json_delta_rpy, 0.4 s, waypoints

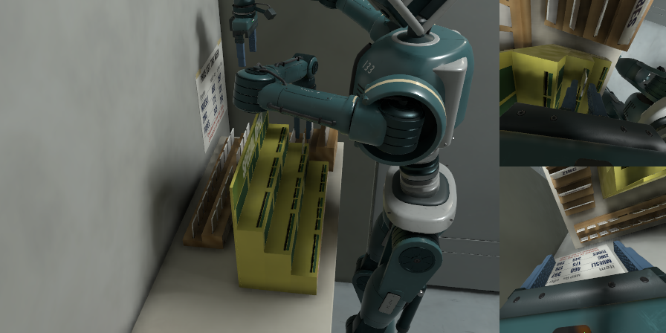R 499 -261 347, -1 0 -100, 0 100 0, 110. L 300 -112 177, 0 1 -100, -99 -10 -1, 20. Base. Camera 68 1135 922, 25 -79 -56, -96 -27 -6

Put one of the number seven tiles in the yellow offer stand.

{"right": {"position": {"x": 0.0, "y": 0.2, "z": 0.1}}, "left": {"position": {"x": 22.4, "y": 16.9, "z": 76.0}, "rotation": {"roll": -0.6, "pitch": 0.0, "yaw": 27.9}}, "base": {"forward": -0.2, "left": -0.2, "turn_left": 0.0}}
